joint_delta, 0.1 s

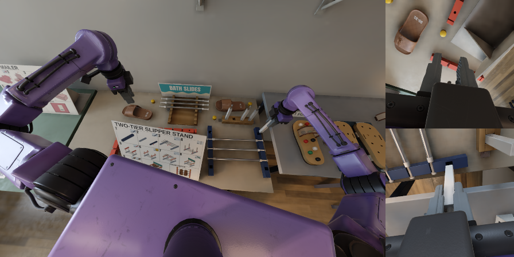R joints 57 48 118 89 -74 -113 -33, 548 -273 159, 0 0 -100, 96 26 0, 15. L joints 159 94 34 125 -40 -128 19, 380 380 322, 0 0 -100, -87 -50 0, 26. Torso joints 833. Base. Head 17 63. Camera 111 19 749, 43 13 -89, 30 -96 0

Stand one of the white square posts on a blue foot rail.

R484493492484470535476485 B500500500 E499500
